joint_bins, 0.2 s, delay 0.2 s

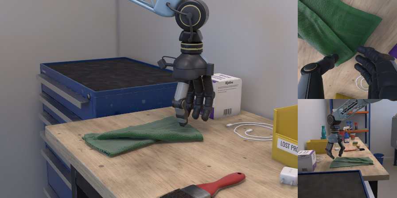R joints 5 76 9 38 -8 66 -71, 993 -32 958, 0 2 -100, 33 95 2, 48, tips 0 -37 176, 30 34 178, 0 34 178, -30 34 179. Torso joints 667. Camera 1153 -1095 1279, -25 94 -25, 97 26 0

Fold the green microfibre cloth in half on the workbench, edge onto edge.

128 130 128 127 128 127 128 81 128 128 128 128 128 128 128 128 128 128 128 128 128
